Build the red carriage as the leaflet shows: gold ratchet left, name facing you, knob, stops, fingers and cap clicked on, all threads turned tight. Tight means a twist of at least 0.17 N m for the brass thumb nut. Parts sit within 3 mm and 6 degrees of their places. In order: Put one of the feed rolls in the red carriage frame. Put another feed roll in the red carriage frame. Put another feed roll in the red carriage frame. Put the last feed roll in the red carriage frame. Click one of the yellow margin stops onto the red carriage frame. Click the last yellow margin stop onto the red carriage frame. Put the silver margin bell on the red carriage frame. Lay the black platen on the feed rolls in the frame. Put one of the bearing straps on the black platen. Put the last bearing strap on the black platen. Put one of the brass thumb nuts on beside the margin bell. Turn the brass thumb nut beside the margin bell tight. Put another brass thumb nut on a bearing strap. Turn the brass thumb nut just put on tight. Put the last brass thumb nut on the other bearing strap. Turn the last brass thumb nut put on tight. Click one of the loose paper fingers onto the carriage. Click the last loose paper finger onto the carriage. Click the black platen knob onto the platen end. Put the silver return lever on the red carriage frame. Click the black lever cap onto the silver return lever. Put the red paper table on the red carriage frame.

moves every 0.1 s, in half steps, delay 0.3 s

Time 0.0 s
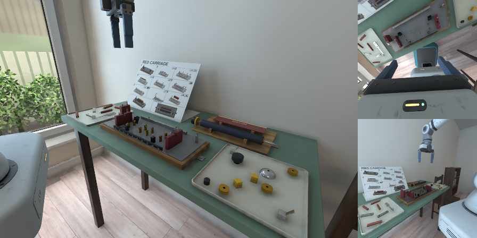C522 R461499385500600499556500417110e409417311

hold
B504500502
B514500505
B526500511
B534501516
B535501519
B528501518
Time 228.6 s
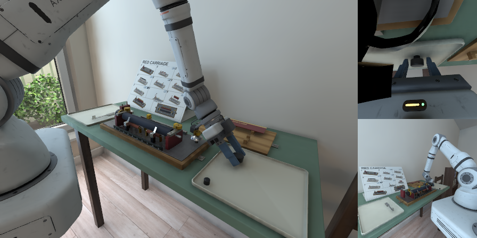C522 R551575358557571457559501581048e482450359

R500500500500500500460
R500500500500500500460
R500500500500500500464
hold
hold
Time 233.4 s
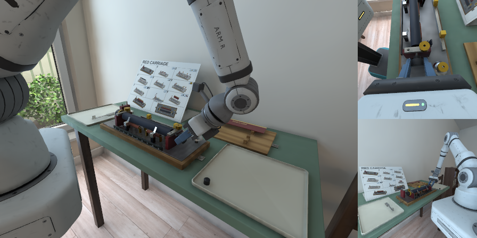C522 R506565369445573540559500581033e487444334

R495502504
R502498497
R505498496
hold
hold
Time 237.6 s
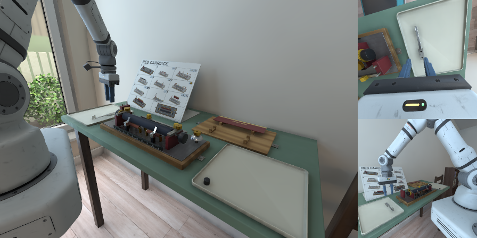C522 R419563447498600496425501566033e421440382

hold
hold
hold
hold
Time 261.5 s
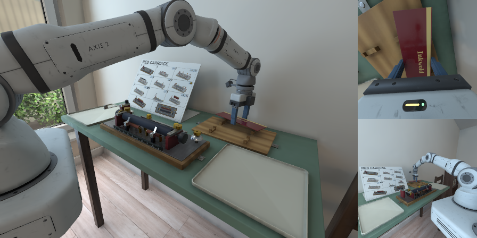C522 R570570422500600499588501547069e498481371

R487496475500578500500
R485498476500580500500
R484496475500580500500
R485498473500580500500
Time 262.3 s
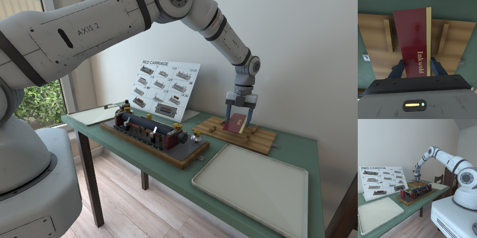C522 R565569412499600499581500442069e494469366

R485498476499580502500
R487500475500580500500
R487502475500580500500
R485502473500580500500
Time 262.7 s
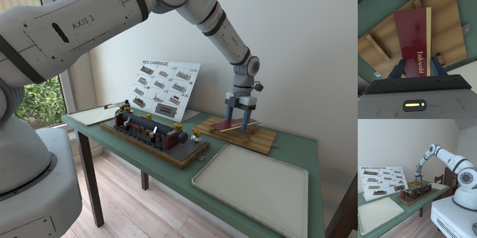C522 R561569406499600499532499405069e493465363

R485504476500580500500
R487508477500578500500
R489510481500570500500
R494514488500550500500
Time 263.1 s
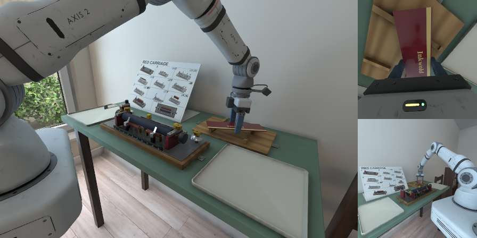C522 R559569402499600500483499401069e492461360

R496514495500530500500
R498516499
R500516500
R500510500
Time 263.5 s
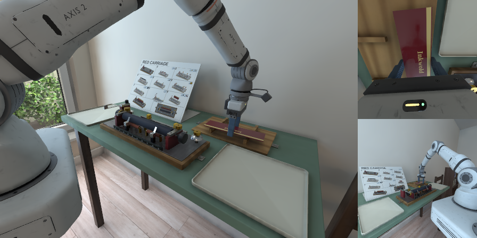C522 R557572399499600500444499417069e492460359

hold
hold
R500502500500500500511
hold
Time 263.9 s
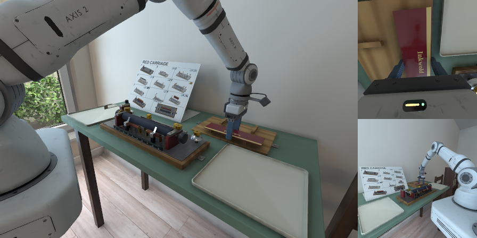C522 R557574399499600500441499419069e492461360

hold
R500500500
R498496499502500491500
R498492499504498478500
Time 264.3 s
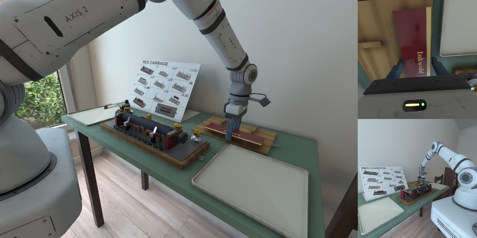C522 R557575399499600500441499419080e492461360

R496486499507496468500
R496484499512494461500
R496484499515494461500
R496484499519494462500
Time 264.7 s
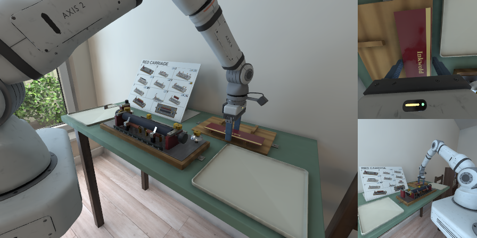C522 R557573399511599503443509418080e488456359

R493484500524492465500
R492484497527492468500
R495484494529492472495
R492486494532492474500
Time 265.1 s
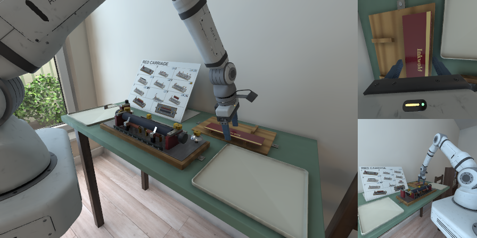C522 R556570399536592516452533419080e481447355

R492488491537492478492
R490490490539492482500
R493492490539494485495
R494494488541494489500
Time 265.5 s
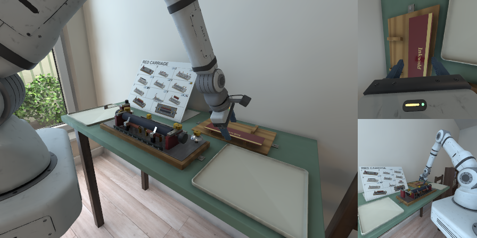C522 R554568397551578538465558427069e480443350

R494494488542494492495
R497494488542494495500
R497496490541494496500
R499498489540494498500
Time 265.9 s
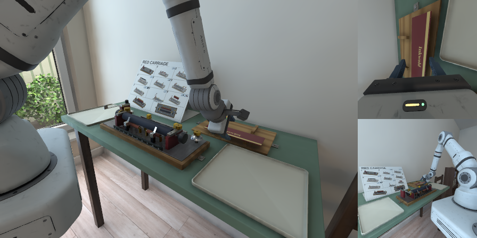C522 R553566395554560559473579445059e485446345

R499498492530496498500
hold
R500498500506500499497
hold
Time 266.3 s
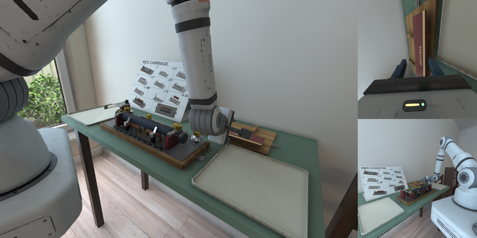C522 R552566393553541574476591466059e493452340

R501500498500500500500
hold
hold
hold
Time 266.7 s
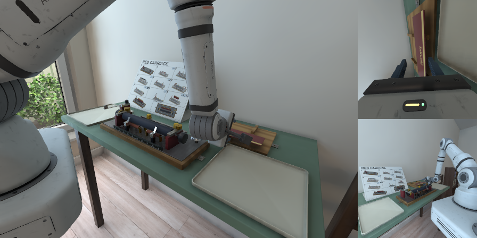C522 R552565393553539575477592469056e494453340

R507506510
R513512520
R518516526
R516512525
R511506516
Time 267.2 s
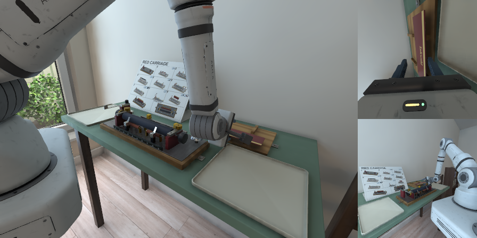C522 R553566394553539575477592468056e495454341

R505506509500500500460
R504506505500500500460
R504506505500500500460
R502500501501500498460
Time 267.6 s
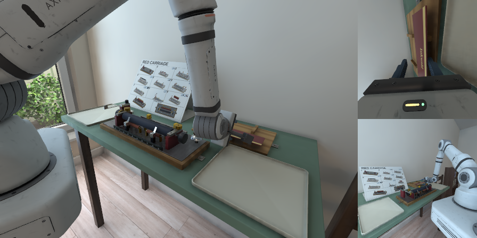C522 R555567397553540575477592468055e496456343

R500496497501500498462
hold
hold
hold
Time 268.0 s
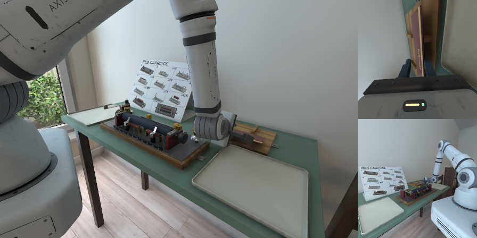C522 R556568398553539575477592468025e496456344

hold
hold
R498500499
R497498498
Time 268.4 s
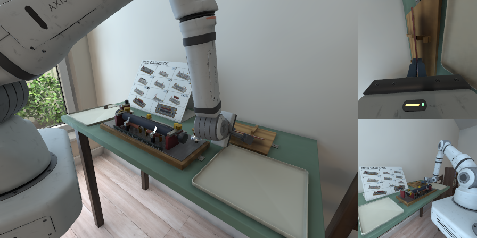C522 R556568398553539575477592468002e496456344

R495498496
R496498495
R498498496
hold
hold
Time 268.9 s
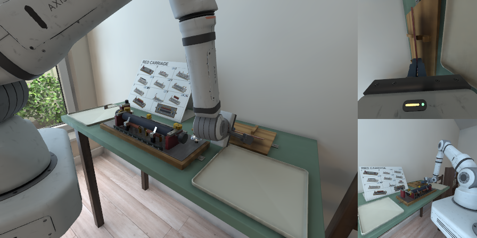C522 R555568397553539575477592469002e496456343

hold
R498484499
R498466499494498495500
R498446499478494483500
R498436499460490470500
R497428498449486461500
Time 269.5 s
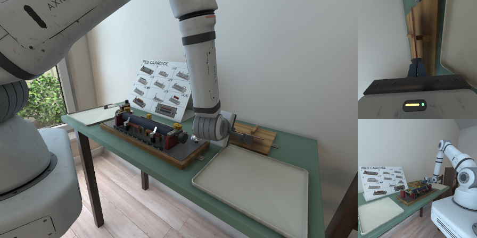C522 R555566397553539575477592468002e494453342

R494426498445484460500
R494430498448482463500
R493434500450482467500
R487430500449480468500
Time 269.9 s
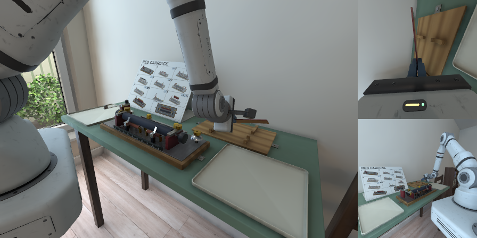C522 R555554397557548567499582442002e480440341

R479424504444476467500
R471420508443472466500
R464424510443468469500
R453430515442464473500
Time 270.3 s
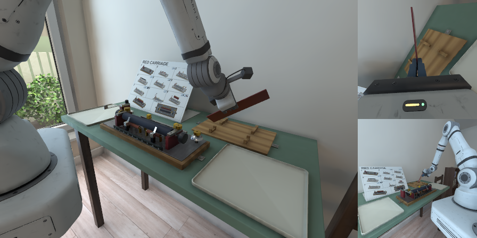C522 R553540397561556556525553419002e465430339

R443436519443462479500
R433450522443458482500
R428462525444456487500
R422478526446452491500
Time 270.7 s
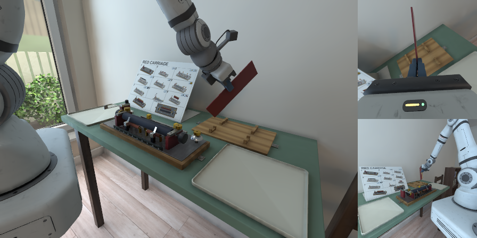C522 R545525399561565546552511415002e449423336

R418488528448450498500
R416500527449448501500
R419506526450446502500
R420514522452446506500
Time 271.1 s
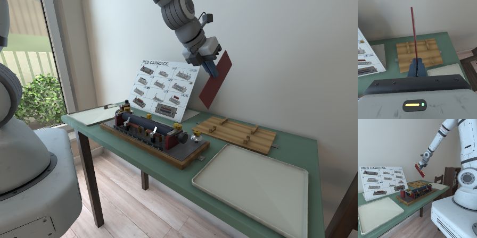C522 R530518404554576537575477438002e439420333

R423518519454444510500
R424524517456444514500
R428530515457444517500
R431540510459444521500
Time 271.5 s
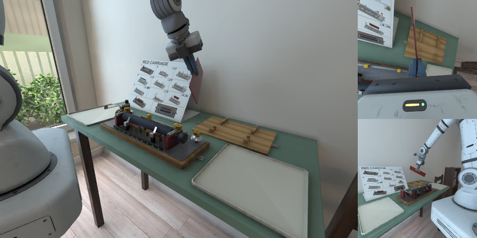C522 R514520409539588526591465480002e436420335

R436546504460446525500
R443552499462446529500
R448556495462448534500
R455560493464450538500
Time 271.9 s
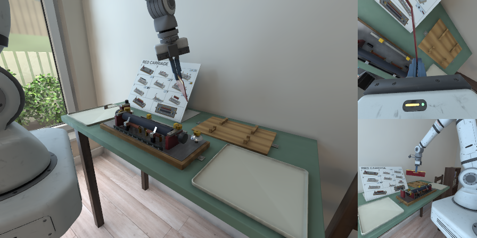C522 R500526411520597509594478526002e439422343

R461562488465452542500
R469564484470454545500
R473562482473458545500
R481552485480470535500
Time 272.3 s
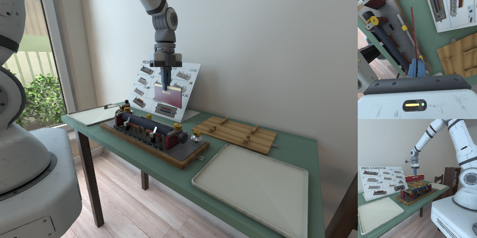C522 R489538410497599487580511559002e448429356

R489538489490482523500
R495520494497494510500
hold
hold
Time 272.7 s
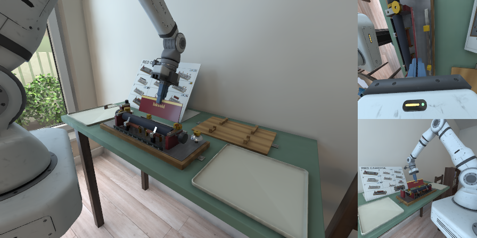C522 R485549407476591467555541573002e457438367

hold
hold
R497504498
R495510496498500499500
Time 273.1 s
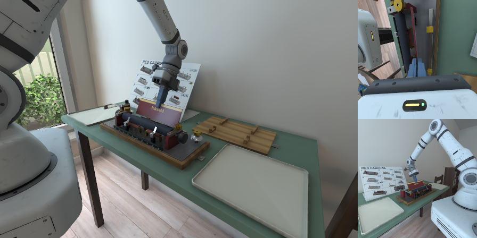C522 R484551407474590467553543573002e457438368

R495512496
R497512498497500500500
R500510500
R504506505
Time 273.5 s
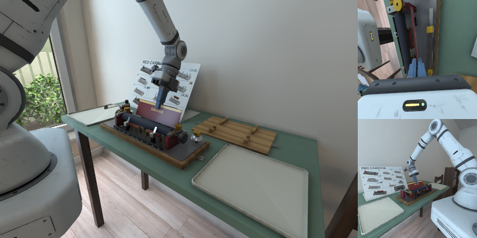C522 R484553406474590466553543573002e457439368

R504502505
hold
R500502500503502502500
R501506498505504504500
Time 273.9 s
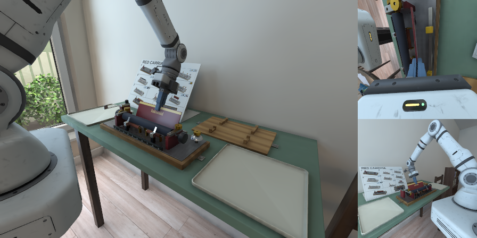C522 R484554407473590465553544572002e458440370

hold
R503502500
R504500498
R507500498
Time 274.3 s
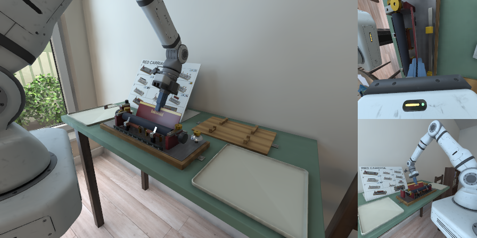C522 R484555406471590467553544572002e459440369

R507500498
R503500500
R498506499500498497500
R495512496499498494500
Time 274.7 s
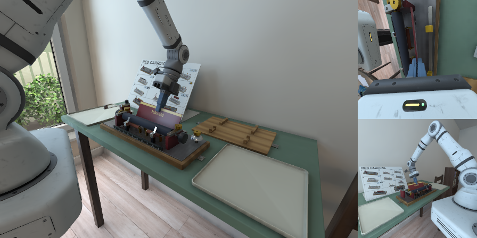C522 R484555406471590467553544572002e459440369

R495510496499498494500
R498504499
hold
hold
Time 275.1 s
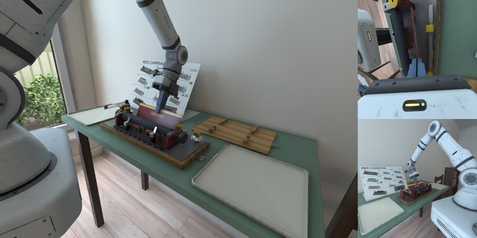C522 R484557405473590466553543573002e459440369

R498504499
R495510496
R494514495
R494514495
hold
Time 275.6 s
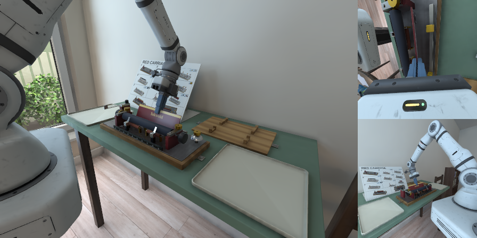C522 R483558405474590466553543573002e459440369

hold
R498502499500500500522
hold
hold
hold
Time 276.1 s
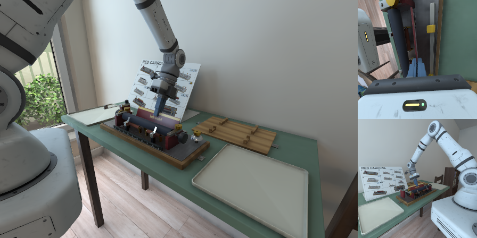C522 R483559404474590466554543573002e459441370

hold
hold
R502498501
R504486505
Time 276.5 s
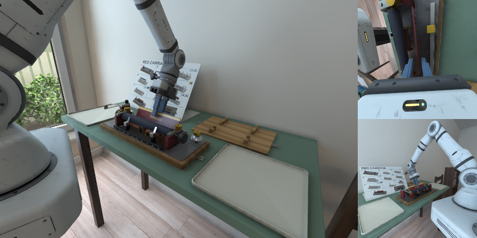C522 R482560404474590466554543573024e459441370

R510470510
R512458514
R513456515502500497516
R512458514513500490500
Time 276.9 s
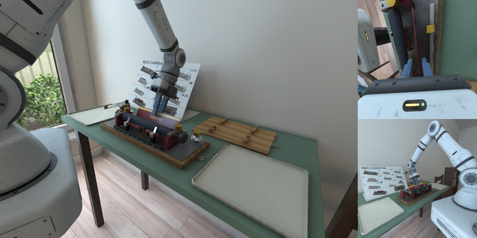C522 R483557405474590466554543573024e458440369

R507458510522500481530
R502452501527500478500
R496448495527500478534
R490444487529500479500
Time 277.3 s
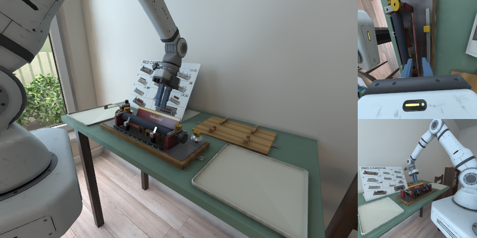C522 R486548408480594473556534576034e454435364

R485442481527500481522
R483448479522500484500
R488462483514500488500
R495480491508500493500
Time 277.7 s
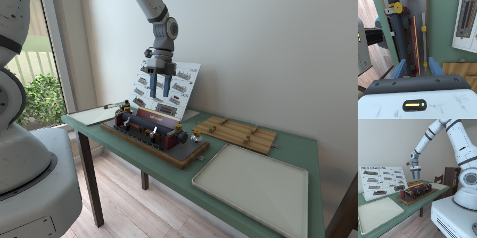C522 R484537406494600492559510580070e443425349

hold
hold
hold
hold
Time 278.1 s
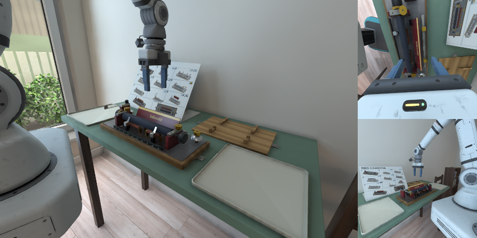C522 R482532403500600499560500580074e437421341

hold
hold
hold
hold
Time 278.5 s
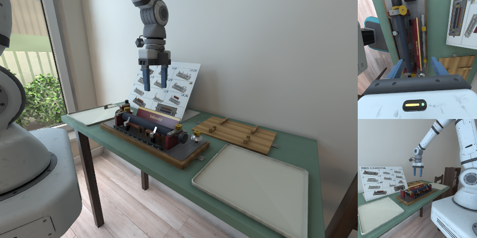C522 R482532404500600499560501580074e437421341

hold
hold
hold
hold
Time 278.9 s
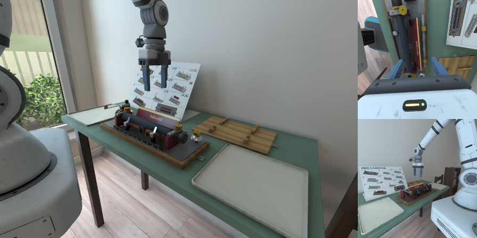C522 R483532404500600499560501580074e437421341

hold
